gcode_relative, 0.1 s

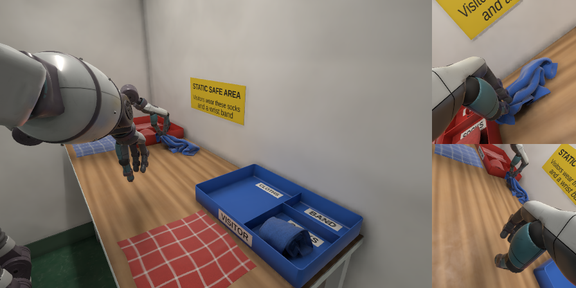R 467 -237 121, 1 0 -100, 67 75 1, 39, tips 22 28 153, 30 87 154, 6 88 154. L 749 180 86, 12 0 -99, -99 9 -12, 0, tips 19 -45 153, 31 -61 154, 5 -64 154. Base. Camera 282 -935 477, 55 75 -36, 81 -59 1

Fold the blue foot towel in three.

T1 G91 G1 X0.0 Y0.0 Z0.0 A0.0 B0.0 C0.0 S39.0
T2 G91 G1 X-2.0 Y-1.8 Z3.0 A0.2 B-0.1 C0.2 S0.0
